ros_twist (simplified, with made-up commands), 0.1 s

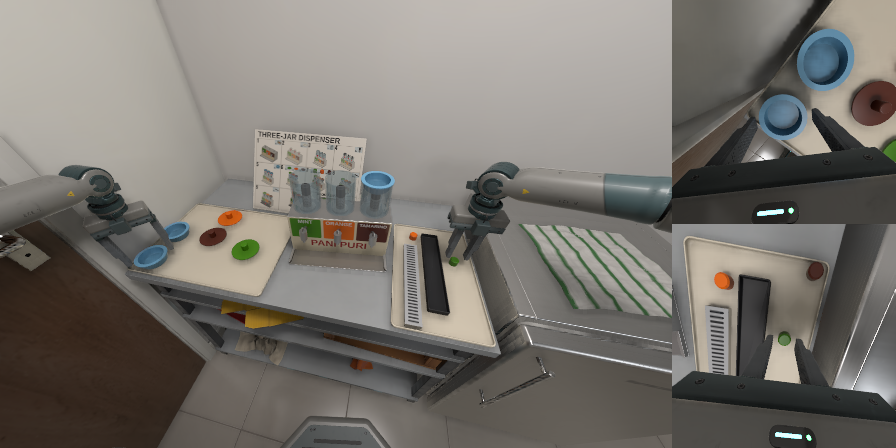R 599 -354 50, 0 0 -100, -16 -99 0, 41. L 575 603 42, 0 0 -100, 62 -79 0, 102. Base. Head 2 42. Camera 138 4 581, 74 3 -67, 4 -100 0

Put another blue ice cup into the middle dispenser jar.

right_twist: {linear: {x: 0.000, y: 0.000, z: 0.000}, angular: {x: 0.00, y: 0.00, z: 0.00}}
right_gripper: {position: 0.041}
left_twist: {linear: {x: -0.002, y: 0.001, z: -0.009}, angular: {x: 0.00, y: 0.00, z: 0.00}}
left_gripper: {position: 0.102}
cmd_vel: {linear: {x: 0.000, y: 0.000}, angular: {z: 0.00}}
head: {pan: 0.00, tilt: 0.00}
